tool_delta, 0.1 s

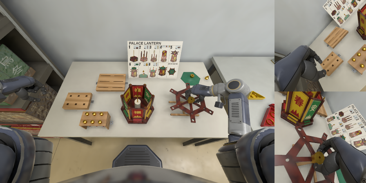R 341 602 326, 0 100 0, -80 0 60, 33, tips 15 22 124, 23 70 125, 6 70 126, -9 41 58, -21 40 53. L -428 415 243, 0 100 0, -26 0 -96, 11, tips 15 -28 125, 15 -66 126, 6 -43 74, -10 -40 66, -21 -39 60. Base. Head 0 57. Camera 749, 0 84 54, 100 0 0

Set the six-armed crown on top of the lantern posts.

R503506450500500505485t501514497i499492498m500492498r499501499l500501498 L500500500500500500499t500500500i500500500m500500500r500500500l500500500 E501499
